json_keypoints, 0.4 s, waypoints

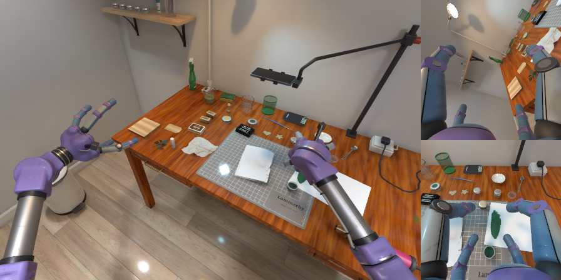R 595 -516 170, 57 -52 -64, -81 -21 -55, 100, tips 0 -60 179, 59 0 179, 0 59 179, -59 0 179. L 780 225 296, 80 -60 -7, -58 -73 -37, 195, tips 0 110 179, 110 0 179, 0 -110 179, -110 0 179. Camera 101 -16 785, 72 -15 -68, -20 -98 0
{"right": {"points": [527.2, -453.0, 246.3, 643.6, -502.9, 202.5, 546.8, -528.3, 137.1], "thumb": [0.0, -59.8, 178.9], "index": [59.4, 0.0, 178.5], "middle": [0.0, 59.3, 178.9], "ring": [-59.3, -0.2, 179.1]}, "left": {"points": [684.4, 297.5, 304.3, 717.2, 147.1, 256.6, 842.5, 303.6, 335.3], "thumb": [0.0, 109.8, 178.8], "index": [109.9, 0.0, 178.8], "middle": [0.0, -109.9, 178.8], "ring": [-109.9, 0.0, 178.8]}}

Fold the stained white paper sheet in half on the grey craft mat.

{"right": {"points": [525.8, -452.7, 247.0, 641.9, -502.7, 202.2, 544.5, -527.7, 137.4], "thumb": [0.0, -60.0, 178.9], "index": [59.5, 0.0, 178.5], "middle": [0.0, 59.4, 178.8], "ring": [-60.2, -0.3, 179.0]}, "left": {"points": [684.4, 297.1, 304.1, 717.5, 146.8, 256.3, 842.5, 303.6, 335.0]}}
